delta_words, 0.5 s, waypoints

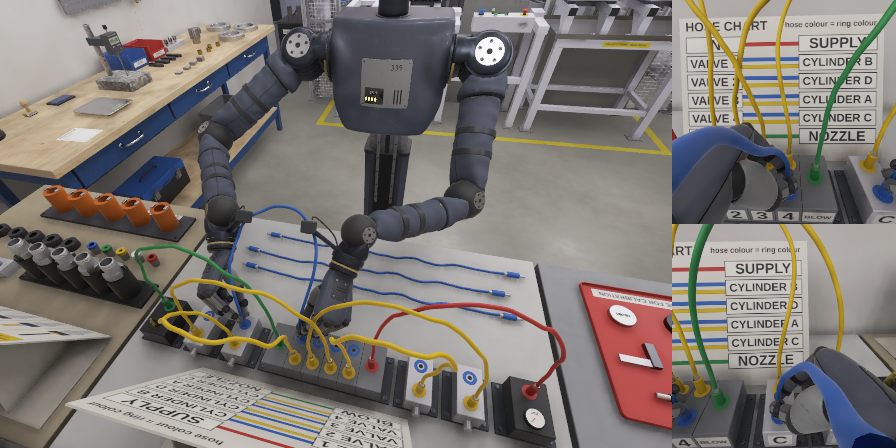R -224 587 346, 46 78 -43, -55 -13 -83, 0, tips 17 39 124, 18 55 126, 7 45 63, -10 43 56, -22 42 51. L -93 587 310, -59 79 -15, -7 13 99, 0, tips 17 -39 124, 16 -53 126, 6 -45 63, -10 -43 56, -22 -41 51. Base. Camera 674, -3 70 72, 100 4 0

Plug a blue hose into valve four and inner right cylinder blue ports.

R left 3 down 4 near 2 tipaway 3 tipright 1 open 1t500522491i503475489m500499501r500499500l501499500 L right 1 down 5 near 3 tipaway 3 tipright 1t500480492i504522490m500500500r500501500l501500501 B500500500
